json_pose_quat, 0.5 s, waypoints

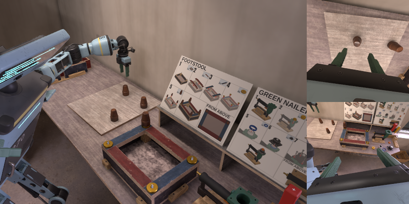R 292 -303 464, 59 59 -56, 80 -53 28, 110. L 404 717 188, 0 0 -100, 64 -77 0, 63. Base. Camera 725 -757 923, -7 84 -54, 100 8 -1
{"right": {"position": [0.292, -0.303, 0.464], "rotation": [0.102, -0.745, -0.474, -0.458], "gripper": 0.110}, "left": {"position": [0.404, 0.717, 0.188], "rotation": [0.002, -0.941, -0.339, 0.002], "gripper": 0.063}, "base": [0.000, 0.000, 0.000]}

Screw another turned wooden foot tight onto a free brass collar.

{"right": {"position": [0.293, -0.303, 0.464]}, "left": {"position": [0.401, 0.720, 0.065], "rotation": [0.001, -0.932, -0.363, 0.000]}}
